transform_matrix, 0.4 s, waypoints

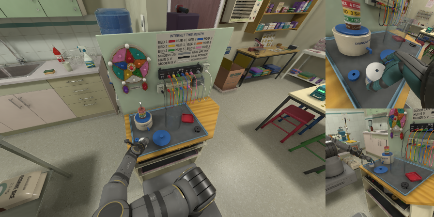R 436 148 54, 50 19 -85, 37 -93 0, 45, tips 13 0 105, 12 78 105, 6 37 59. Base. Head -18 44. Camera 17 134 765, 68 -22 -69, -31 -95 0
matrix: 0.786 0.365 0.498 0.436 0.310 -0.931 0.193 0.148 0.534 0.003 -0.845 0.054; gripper: 0.045; thumb: 0.013 0.000 0.105; index: 0.012 0.078 0.105; middle: 0.006 0.037 0.059
base: 0.000 0.000 0.000
head: -0.315 0.768

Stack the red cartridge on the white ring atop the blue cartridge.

matrix: 0.778 0.387 0.494 0.432 0.329 -0.922 0.204 0.131 0.535 0.004 -0.845 0.114; gripper: 0.047; thumb: 0.013 -0.001 0.105; index: 0.012 0.080 0.105; middle: 0.006 0.037 0.062
head: -0.313 0.768
